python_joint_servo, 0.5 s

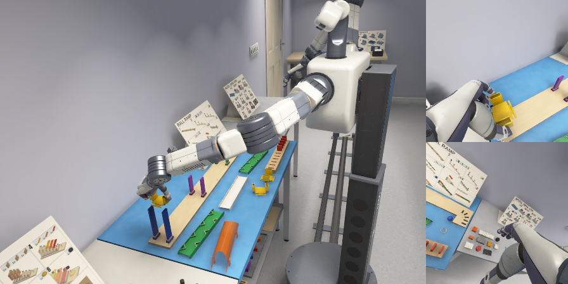R joints -7 146 -40 123 60 9 70, 409 -473 334, 0 0 -100, 100 0 0, 96, tips 15 -12 123, 21 106 124, 4 106 125, -13 107 122, -28 104 102. L joints 34 89 -57 65 -40 45 147, 469 641 214, 5 -38 -93, -99 -15 1, 47, tips 15 -5 125, 15 -89 126, 6 -45 63, -10 -42 56, -22 -42 51. Torso joints 789. Base. Camera -291 1254 842, 56 -71 -42, -81 -58 -9
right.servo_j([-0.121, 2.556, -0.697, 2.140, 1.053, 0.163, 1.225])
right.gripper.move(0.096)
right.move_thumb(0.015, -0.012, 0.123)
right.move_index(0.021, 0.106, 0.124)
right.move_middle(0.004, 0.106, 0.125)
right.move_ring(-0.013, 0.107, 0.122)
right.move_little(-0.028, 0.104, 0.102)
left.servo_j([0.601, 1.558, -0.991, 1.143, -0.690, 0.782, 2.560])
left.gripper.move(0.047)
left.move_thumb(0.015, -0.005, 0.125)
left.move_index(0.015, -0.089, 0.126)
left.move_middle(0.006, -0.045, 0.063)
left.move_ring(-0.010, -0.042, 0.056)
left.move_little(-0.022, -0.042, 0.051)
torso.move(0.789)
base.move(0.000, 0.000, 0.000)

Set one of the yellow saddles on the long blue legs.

right.servo_j([-0.121, 2.555, -0.698, 2.139, 1.052, 0.163, 1.225])
left.servo_j([0.603, 1.497, -0.984, 1.063, -0.721, 0.756, 2.582])
left.gripper.move(0.031)
left.move_thumb(0.016, -0.020, 0.124)
left.move_index(0.016, -0.074, 0.125)
left.move_ring(-0.010, -0.041, 0.057)
left.move_little(-0.021, -0.042, 0.050)
